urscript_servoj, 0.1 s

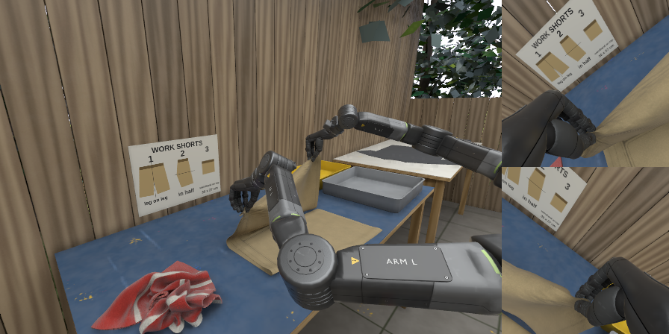R joints 111 31 -83 70 -115 70 -138, 709 -183 249, 18 1 -98, 98 0 18, 0, tips 17 37 124, 22 52 126, 5 49 126, -12 47 122, -28 49 109. L joints 84 32 -57 80 41 -73 40, 706 200 150, 22 0 -98, -98 -1 -22, 0, tips 16 -38 124, 22 -51 126, 5 -49 127, -12 -47 121, -28 -49 109. Torso joints 196. Base. Camera 136 697 491, 71 -66 -26, -68 -73 -3
servoj([1.9355, 0.5346, -1.4433, 1.2178, -2.0012, 1.2164, -2.4151]) # right
rq_move(255) # right
set_thumb([0.017, 0.037, 0.124]) # right
set_index([0.022, 0.052, 0.126]) # right
set_middle([0.005, 0.049, 0.126]) # right
set_ring([-0.012, 0.047, 0.122]) # right
set_little([-0.028, 0.049, 0.109]) # right
servoj([1.4715, 0.5646, -0.9981, 1.3972, 0.7159, -1.2771, 0.6935]) # left
rq_move(255) # left
set_thumb([0.016, -0.038, 0.124]) # left
set_index([0.022, -0.051, 0.126]) # left
set_middle([0.005, -0.049, 0.127]) # left
set_ring([-0.012, -0.047, 0.121]) # left
set_little([-0.028, -0.049, 0.109]) # left
set_torso([0.196])
set_base([0.000, 0.000, 0.0000])

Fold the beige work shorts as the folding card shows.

servoj([1.9268, 0.5801, -1.4481, 1.3167, -2.0165, 1.2319, -2.3610]) # right
set_thumb([0.020, 0.076, 0.103]) # right
set_index([0.019, 0.028, 0.114]) # right
set_middle([0.005, 0.037, 0.119]) # right
set_little([-0.027, 0.049, 0.109]) # right
servoj([1.4502, 0.5894, -0.9948, 1.4561, 0.7031, -1.2874, 0.7210]) # left
set_thumb([0.020, -0.076, 0.103]) # left
set_index([0.018, -0.027, 0.114]) # left
set_middle([0.005, -0.036, 0.119]) # left
set_ring([-0.012, -0.047, 0.122]) # left
